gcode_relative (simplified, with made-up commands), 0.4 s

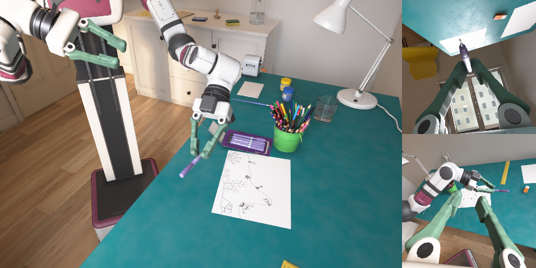R 529 70 428, 33 85 -40, 69 -51 -51, 27. L 666 209 229, 59 -50 -63, 68 73 6, 8. Camera 1113 58 632, -76 26 -60, 33 95 0

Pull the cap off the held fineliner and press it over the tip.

T1 G91 G1 X1.6 Y6.7 Z-41.8
T2 G91 G1 X-53.9 Y-15.0 Z37.1 A2.4 B-22.5 C-29.5 S0.0
